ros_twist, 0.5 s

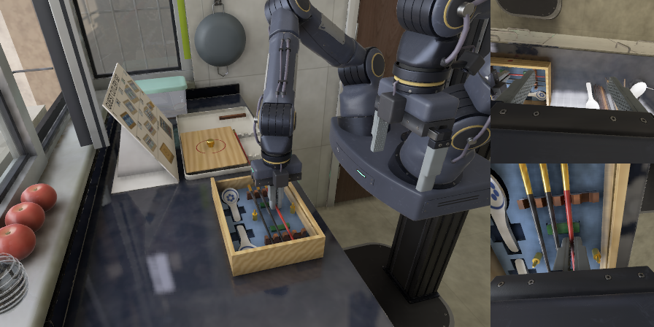R 434 104 37, 1 0 -100, -100 0 -1, 5. L 311 348 276, 0 0 -100, 0 100 0, 110. Base. Camera 639 733 557, -18 -84 -52, -97 23 -4

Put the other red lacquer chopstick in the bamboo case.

right_twist: {linear: {x: 0.000, y: -0.001, z: 0.019}, angular: {x: 0.00, y: 0.00, z: 0.00}}
right_gripper: {position: 0.020}
left_twist: {linear: {x: 0.000, y: 0.000, z: 0.000}, angular: {x: 0.00, y: 0.00, z: 0.00}}
left_gripper: {position: 0.110}
cmd_vel: {linear: {x: 0.000, y: 0.000}, angular: {z: 0.000}}
